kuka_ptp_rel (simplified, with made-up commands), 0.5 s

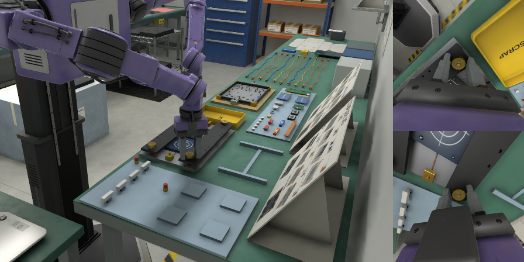R joints 87 8 63 89 -72 -74 -27, 427 32 52, 0 0 -100, 77 64 0, 35. L joints 139 66 -5 136 -102 -51 28, 290 322 51, 1 0 -100, 77 63 0, 35. Torso joints 825. Base. Camera 846 -834 597, -38 82 -44, 90 44 4

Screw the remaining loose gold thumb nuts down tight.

R: PTP_REL {A1 -3.40, A2 1.65, A3 3.93, A4 0.35, A5 -2.51, A6 -4.12, A7 -47.41}
L: PTP_REL {A1 1.20, A2 5.59, A3 0.68, A4 -0.16, A5 1.64, A6 -5.98, A7 54.53}
SET_torso({t1 -0.8})
